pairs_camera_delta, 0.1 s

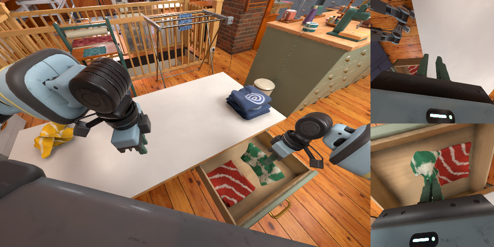R 334 154 521, -21 71 67, -87 18 -46, 4. L -125 67 381, 7 63 78, -15 -76 63, 20. Base. Head 12 50. Camera 1315, 0 -64 -77

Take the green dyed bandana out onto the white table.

R: position x=-13 y=+2 z=-5 rotation rx=-1.0 ry=-1.1 rz=+1.0 grip=-4 | L: position x=+0 y=+0 z=+0 | base forward=+0 left=+0 turn_left=+0.0
